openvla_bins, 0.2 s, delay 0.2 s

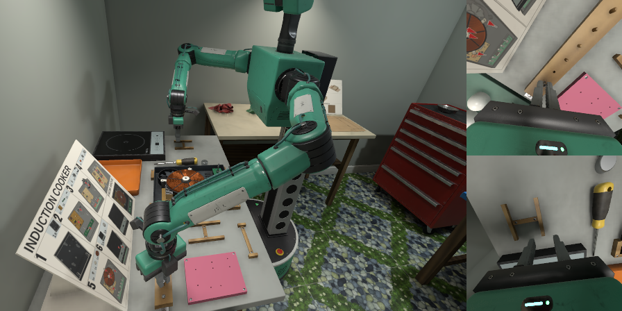R -287 -95 1256, -12 85 50, 25 52 -82, 38. L -183 324 635, -12 86 50, 71 -28 64, 7. Base. Camera 661, 12 -86 -50

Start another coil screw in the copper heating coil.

128 128 128 128 128 128 88 122 100 146 133 86 104 0 128 128 128
